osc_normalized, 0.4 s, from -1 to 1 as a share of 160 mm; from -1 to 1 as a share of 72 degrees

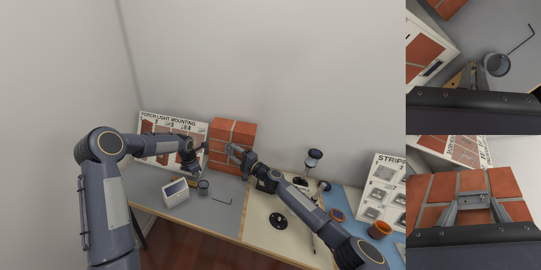R 696 100 183, 52 86 0, -1 1 100, 63. L 580 245 98, 20 -18 -96, -71 -71 -2, 8. Base. Camera 56 30 746, 76 27 -59, 33 -94 0

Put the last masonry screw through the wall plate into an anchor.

[0.000, 0.000, 0.000, 0.000, 0.000, 0.000, 0.03, 0.033, -0.149, 0.098, -0.135, -0.162, 0.033, 1.00, 0.000, 0.000, 0.000]
